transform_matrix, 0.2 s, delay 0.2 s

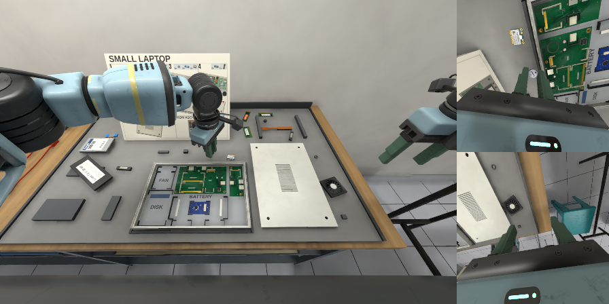R 429 -404 183, -1 -1 -100, -3 -100 1, 70. L 546 57 69, 0 0 -100, -89 45 0, 19. Base. Head 0 50. Camera 202 0 473, 64 0 -77, 0 -100 0
right matrix: 0.999 -0.033 -0.005 0.429 -0.033 -0.999 -0.006 -0.404 -0.005 0.006 -1.000 0.183; gripper: 0.070
left matrix: -0.450 -0.893 0.002 0.546 -0.893 0.450 0.001 0.057 -0.002 -0.001 -1.000 0.069; gripper: 0.019
base: 0.000 0.000 0.000
head: 0.001 0.872

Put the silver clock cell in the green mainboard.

left matrix: -0.450 -0.893 0.002 0.497 -0.893 0.450 0.000 0.025 -0.001 -0.002 -1.000 0.054; gripper: 0.016
